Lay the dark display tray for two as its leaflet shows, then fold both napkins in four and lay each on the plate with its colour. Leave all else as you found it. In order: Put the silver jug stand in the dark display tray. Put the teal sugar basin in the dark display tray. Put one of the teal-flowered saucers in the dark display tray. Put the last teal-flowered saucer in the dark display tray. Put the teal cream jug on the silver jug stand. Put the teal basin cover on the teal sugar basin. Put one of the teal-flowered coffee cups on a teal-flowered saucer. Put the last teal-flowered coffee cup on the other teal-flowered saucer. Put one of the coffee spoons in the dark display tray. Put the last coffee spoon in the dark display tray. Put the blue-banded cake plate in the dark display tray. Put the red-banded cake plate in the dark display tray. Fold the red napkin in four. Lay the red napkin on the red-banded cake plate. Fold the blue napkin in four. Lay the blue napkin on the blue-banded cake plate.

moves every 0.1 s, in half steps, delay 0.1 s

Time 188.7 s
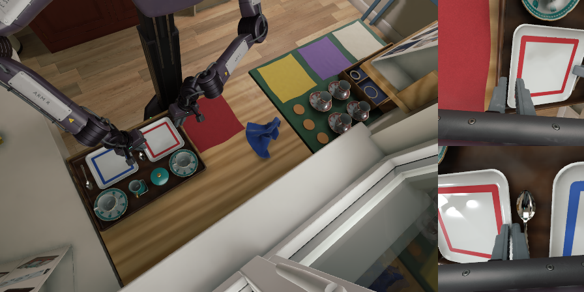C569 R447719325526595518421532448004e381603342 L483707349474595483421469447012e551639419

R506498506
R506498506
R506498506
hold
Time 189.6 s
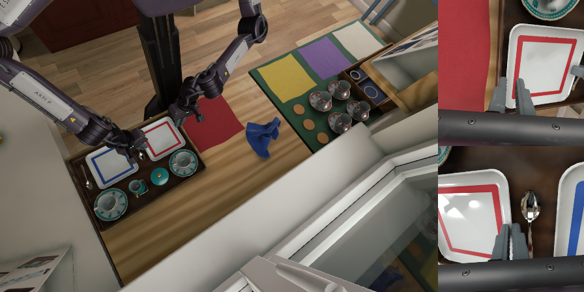C569 R448718326526595517421531447004e381603342 L483707349474595483421469447012e551639419

R499498503 L502498503
hold
hold
hold
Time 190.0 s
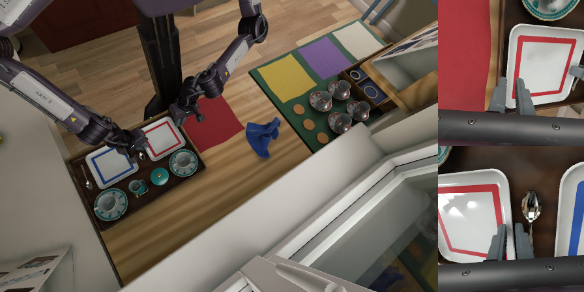C569 R448718326526595517421531447012e381603342 L483707349474595483421469447012e551639419

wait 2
R497488499 L512496500502500499503
R494476499 L528496499502500496508
R491464496 L549494496505502492500
R490458495 L569492493506502491514
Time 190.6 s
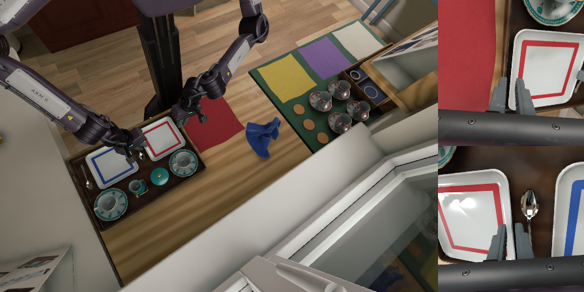C569 R448715326526595517421531447012e380601343 L487707349476596484420471447015e552638419

R494458499 L584490491507500489500e525476480
R500464507500500500503 L591490491509500488506e527472479
R509470518499500503500 L593488490509502488500
R524478532498500504506 L591492491508502486504
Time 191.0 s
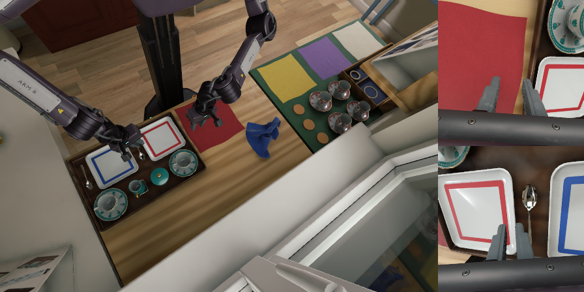C569 R447707326525595517421530447012e377596344 L505705346484598490418481446032e557634416

R542486554496500505500 L582498492507502489500e520470479
R556492571495502508505 L572506491507502489500e521464473
R562494577495502508500 L560518494505500490500e511472477
R565492580495500508504 L548528494505500492503
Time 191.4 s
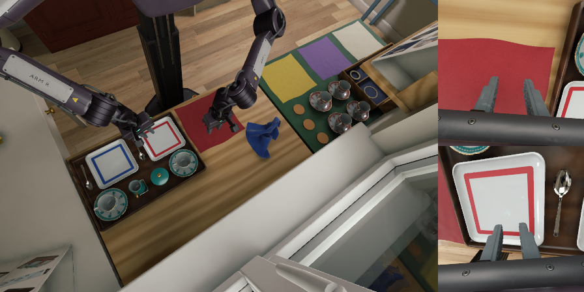C569 R457704338521597514419525447022e378598343 L522705343493600495416492447036e562627412

R564492581495500508500e547548481 L539536495505502492500
R565494580495502508504 L536540494504502491500
R565494580495502508500 L528534497503500493500
R564494581495500508504 L521524499502500496500
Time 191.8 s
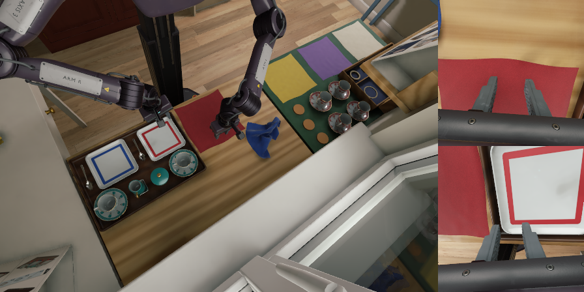C569 R471703355516598510417519447030e388608340 L531714342499600499415499447039e561626409

R564494578494500509500 L510512501
R562498574494500509500
R555504563495500508500
R546512549497502507503
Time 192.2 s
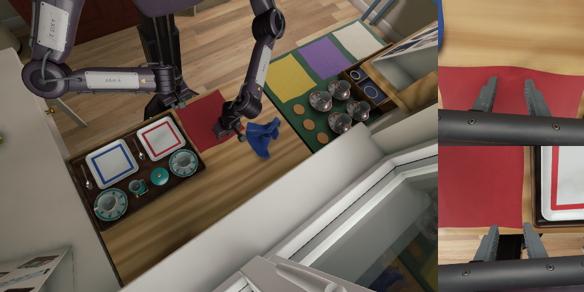C569 R484703371510599506416512446034e407624339 L533716342500600500415500447039e560626408

R542520542497502507500 L499498503
R542526538497500507500
R543530535497500507500
R543532535496500505500
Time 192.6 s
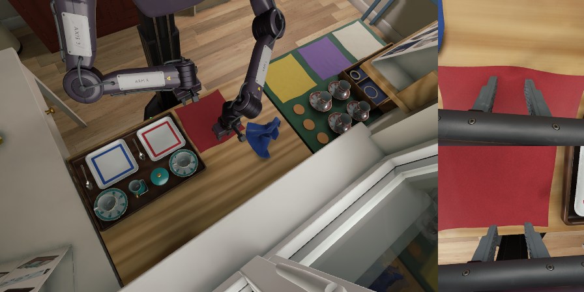C569 R494708379505600504416506447037e424632342 L533716342500600500415500447039e560626408

R540532534496500505500e565516521
R538530531496500505503
R530522522496500505500
R518514517
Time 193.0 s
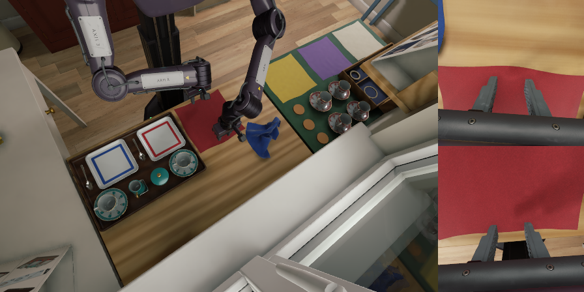C569 R503715386501600501415501447037e438637347 L533716342500600500415500447039e560626408

R508506509
hold
hold
hold
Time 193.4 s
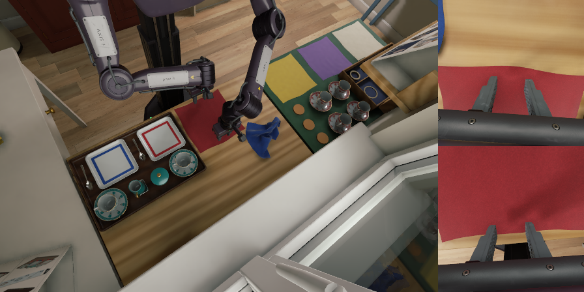C569 R505716387500600500415500447040e442638350 L533716342500600500415500447039e560626408

hold
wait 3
R497500502 L497498502
hold
hold
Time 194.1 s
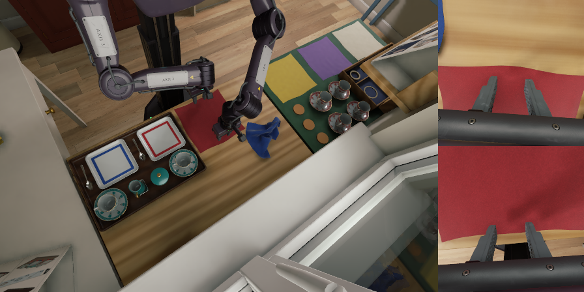C569 R504716387500600500415500447040e441638349 L533716342500600500415500447039e560626408

R498498501
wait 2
R500504500 L498504501
R500510500 L498508501
R498512501 L499512503
R498512501 L499512503
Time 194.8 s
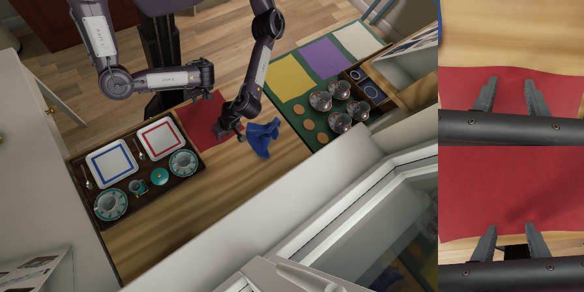C569 R505717387500600500415500447040e441638349 L533717342500600500415500447039e560626408

R500512500 L499510503
R501512502 L501510502
R501510502 L501512502
R500510500 L498510501
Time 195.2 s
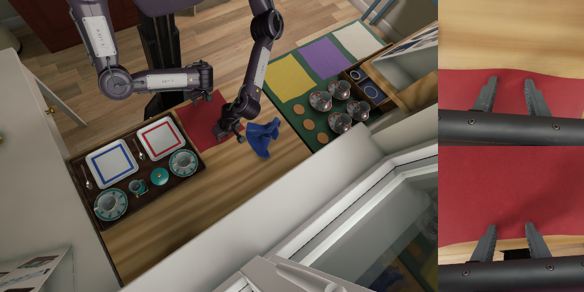C569 R505720387500600500415500447040e441638350 L533720342500600500415500447039e559626408

R498506501 L498504501
R498502501500502500497
R498502501500500500496
R498502501500500500509
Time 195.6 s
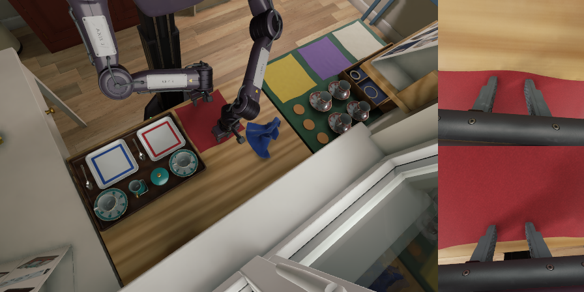C569 R505721387500600500415500447040e441638350 L533721342500600500415500447039e558627408

hold
hold
hold
hold
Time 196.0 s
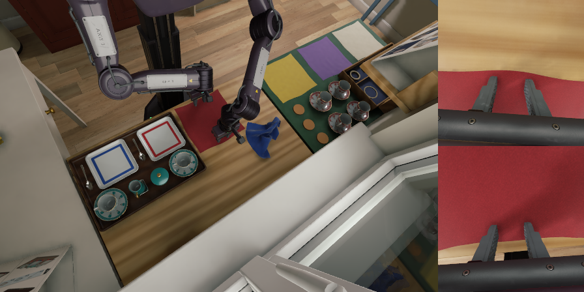C569 R505721387500600500415500447037e441638350 L533721342500600500415500447039e558627408

hold
hold
R498502501500500500496 L499502503500500500496
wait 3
R498502501500500500497 L499502503500500500497
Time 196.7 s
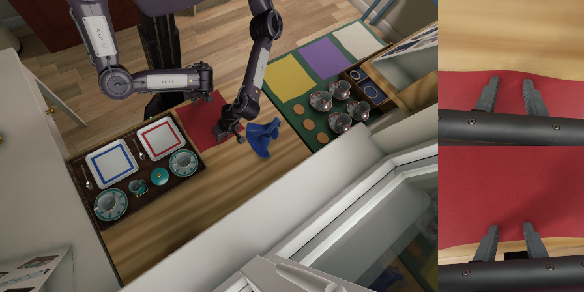C569 R505721387500600500415500447035e441638350 L533721342500600500415500447035e558627408

hold
R498502501500500500497 L499502503500500500497
hold
hold
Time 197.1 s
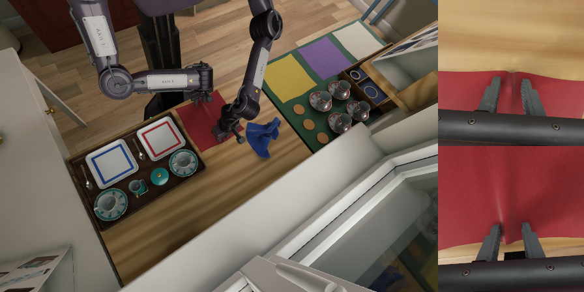C569 R505721387500600500415500447030e441638350 L533721341500600500415500447029e558627408

hold
R498502501500500500496 L499502503500500500497
hold
L499502503500500500497
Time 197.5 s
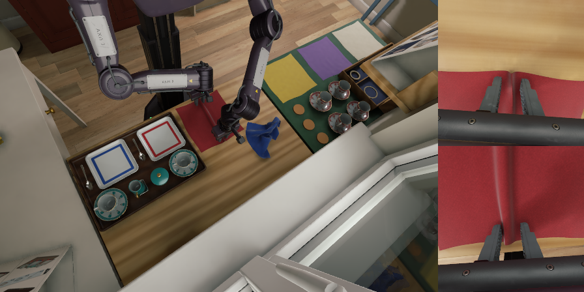C569 R505721387500600500415500447026e441638350 L533721341500600500415500447027e558627408

hold
R498502501500500500496 L499502503500500500497
hold
R498502501500500500497
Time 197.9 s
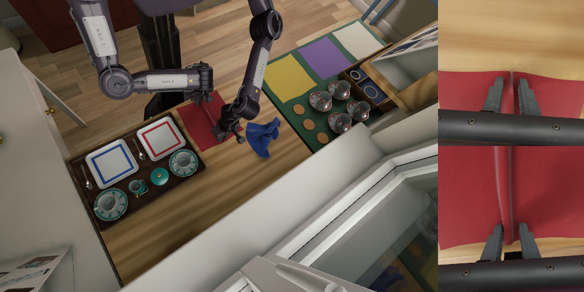C569 R505721387500600500415500447022e441638350 L533721341500600500415500447021e558627408

hold
R498502501500500500497 L499502503500500500496
hold
hold
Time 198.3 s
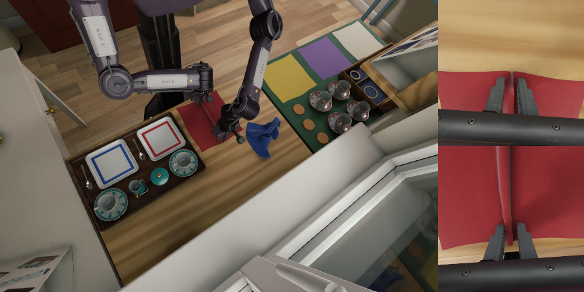C569 R505721387500600500415500447017e441638350 L533721341500600499415500447017e558627408

hold
R498502501499500498496 L499502503502500499496
hold
L499502503500500500497
hold
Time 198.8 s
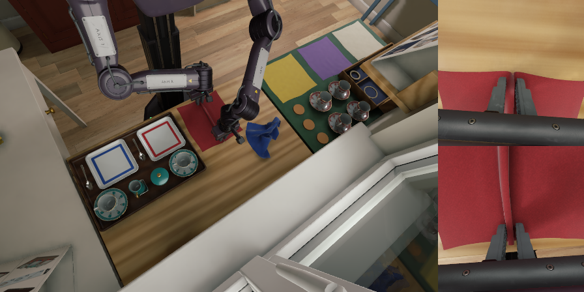C569 R505721387501600500415501447013e440638350 L533721341500600500415500448011e558627407

R498502501500500500496 L502502503500500500497
hold
hold
hold
R498502501498500501497 L500502504500500500497
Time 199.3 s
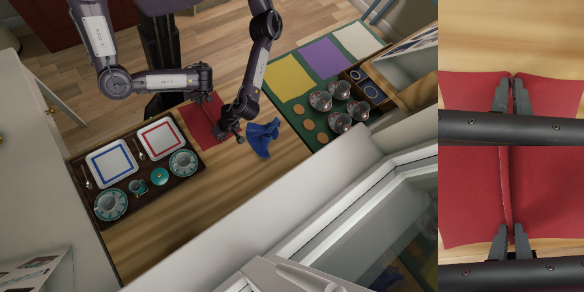C569 R505721387501600500415501447009e440638350 L533721341500600500415500448007e558627408

R498502501498500501505
L501502502500500500505
hold
R499502503500500500490 L501502502500500500495
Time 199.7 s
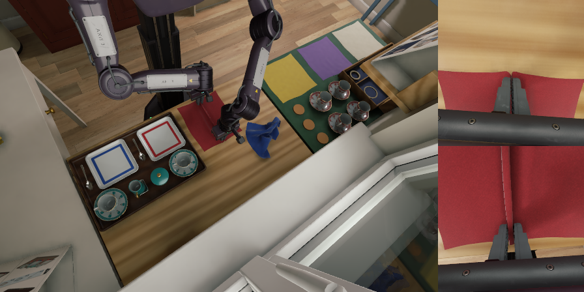C569 R505721387500600500415500447008e441638350 L533721341500600500415500448002e558627408

hold
hold
hold
hold
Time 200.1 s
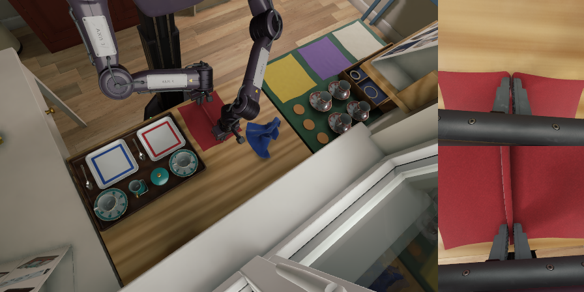C569 R505721387500600500415500447008e441638350 L533721341500600500415500448002e558627408

hold
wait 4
Re492508510
Re475524532
Re466536551
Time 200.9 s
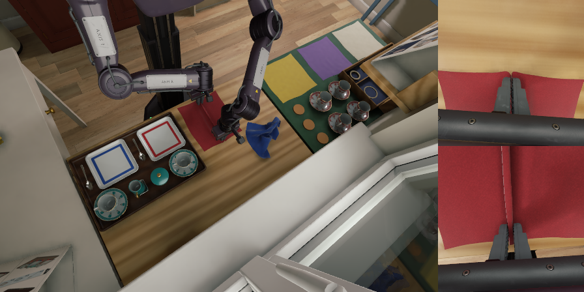C569 R505721387500600500415500447008e440639351 L533721341500600500415500448002e558627408

Re464536560
R498502504500500500500e466532563
Re469528564
Re470524563
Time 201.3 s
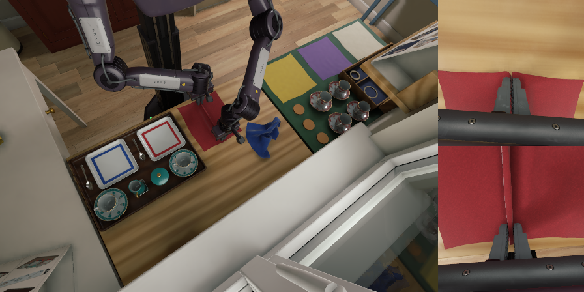C569 R505721387500600500415500447008e433647363 L533721341500600500415500448002e558627408

Re471518560
R498502501e473514556
Re475510548
Re476506541
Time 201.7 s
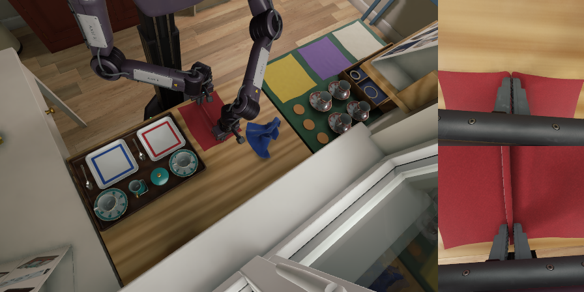C569 R505721387500600500415500447008e427651377 L533721341500600500415500448002e558627408

Re476502534
Re477502528
Re480500524
Re482500520
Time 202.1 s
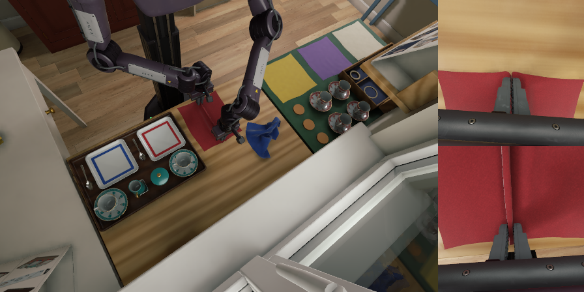C569 R505721387500600500415500447008e422652386 L533721341500600500415500448002e558627408

Re483498518
Re484498517
hold
Re490498511
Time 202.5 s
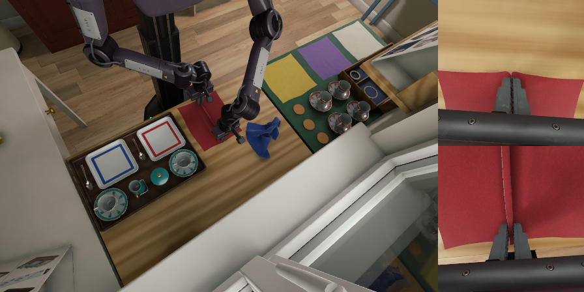C569 R505721387500600500415500447008e418652390 L533721341500600500415500448002e558627408

R498502501
R497496502 L499496503
R496488500 L499488503
R497478499 L497476499
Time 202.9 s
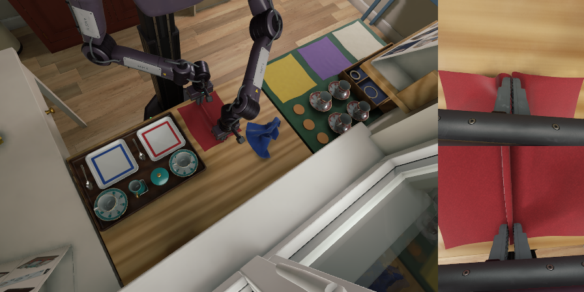C569 R505721387500600500415500447007e416651392 L533721342500600500415500448002e558627408

R497470499 L496470500
R496468500 L496468500
R494468499 L496468500
R494470499 L494468499
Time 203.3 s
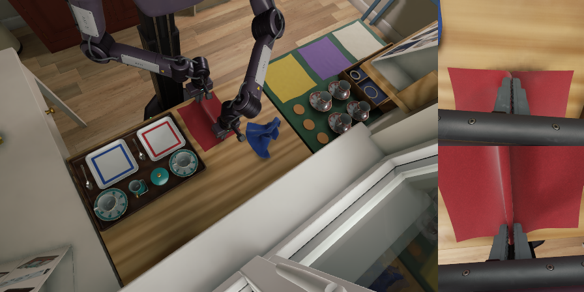C569 R504714386500600500415500447007e415651394 L532715341500600500415500448002e560626408

R494470499 L493468497
R492466495 L491466496
R489462493e490498511 L487462494
R484462493 L486460492e500476477
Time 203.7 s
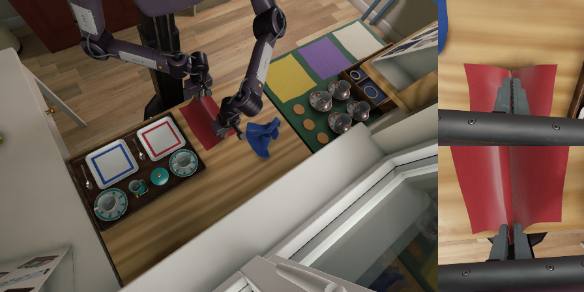C569 R503707385500600500415500447007e414651397 L530707340500600500415500448002e560624407

R483462492 L483460492e502468473
R482462490 L482462490e499468472
R479464489 L479464489e497468472
R476468487 L476466487e491468470
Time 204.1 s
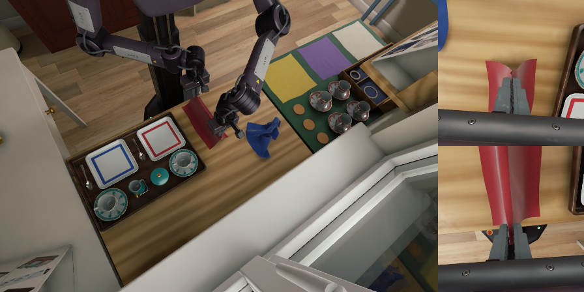C569 R499699383500600500415501447007e411650400 L527699338500600500415500448002e561619402

R474474485 L474472485e486468469
R471476483 L471476483e481468469
R467478480 L468478482e478468469
R468482482 L468480482e477470470
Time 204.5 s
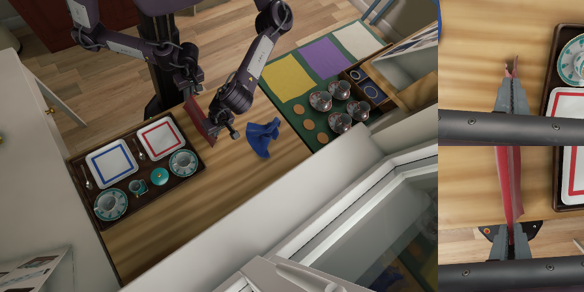C569 R493693379500600500415500447007e407648404 L521693334500600500415500448002e559612396

R472484485 L472480485e476472472
R479486489 L479484489e480476479
R487490494 L489490493e487482487
L494496499
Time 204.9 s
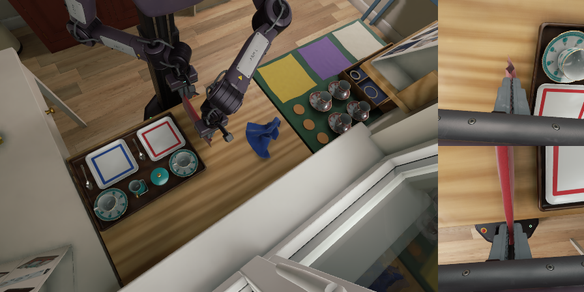C569 R487690376500600500415500447007e404646408 L515690330500600500415500448002e554606391

R500498500
hold
hold
hold
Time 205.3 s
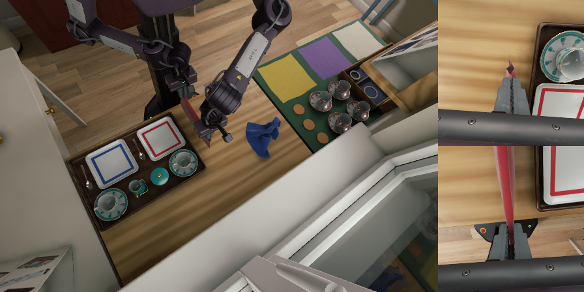C569 R487690375500600500415500447007e404646409 L515690330500600500415500448002e554605390

hold
R500500504
L502498503
hold
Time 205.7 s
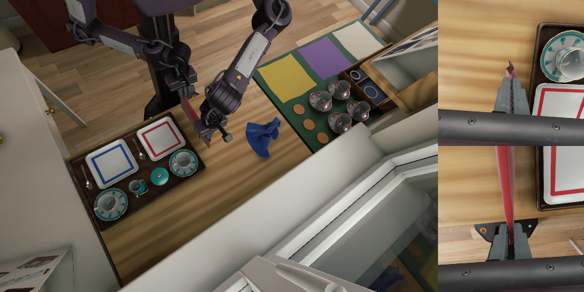C569 R487690375500600500415500447007e404646409 L515690330500600500415500448002e554605390

hold
hold
hold
hold
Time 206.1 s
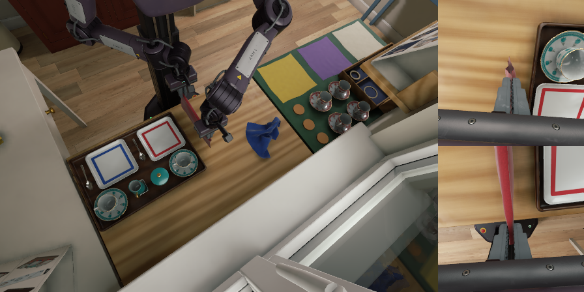C569 R487690375500600500415500447007e404646409 L515690330500600500415500448002e554605390

hold
hold
hold
hold
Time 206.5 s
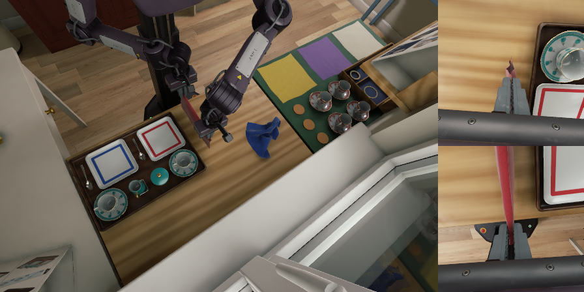C569 R487690375500600500415500447007e404646409 L515690330500600500415500448002e554605390

hold
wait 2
Re499502487
Re492502475
Re491502470
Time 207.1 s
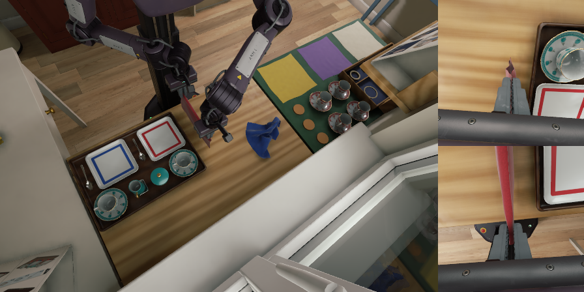C569 R487690375500600500415500447007e403646408 L515690330500600500415500448002e554605390

R501498502e494502471
R502500503e498502473 L502500503
R504504507498500501500e504504479 L506504506
R511510510498500504500e510506482 L511510510498500504500e518494506
